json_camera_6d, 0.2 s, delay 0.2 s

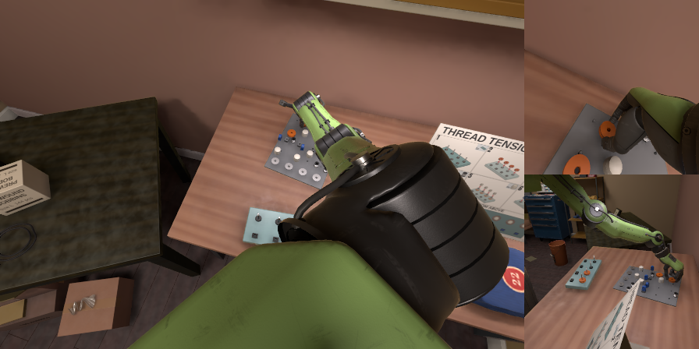R 172 -215 974, -3 45 89, 50 -77 41, 16, tips 15 24 124, 15 68 126, 7 44 65, -10 41 57. Base. Head -40 62. Camera 785, 0 -47 -88
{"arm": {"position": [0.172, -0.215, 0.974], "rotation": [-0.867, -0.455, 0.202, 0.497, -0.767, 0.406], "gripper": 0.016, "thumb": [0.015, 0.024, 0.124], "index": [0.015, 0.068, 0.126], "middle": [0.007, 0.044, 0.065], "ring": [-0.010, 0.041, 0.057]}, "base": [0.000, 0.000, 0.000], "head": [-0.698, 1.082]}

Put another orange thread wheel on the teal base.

{"arm": {"position": [0.160, -0.192, 0.919], "rotation": [-0.788, -0.559, 0.256, 0.615, -0.697, 0.370], "gripper": 0.002, "thumb": [0.015, 0.033, 0.122], "index": [0.017, 0.060, 0.124], "middle": [0.007, 0.044, 0.063], "ring": [-0.010, 0.043, 0.057]}, "base": [0.000, 0.000, 0.000], "head": [-0.697, 1.082]}
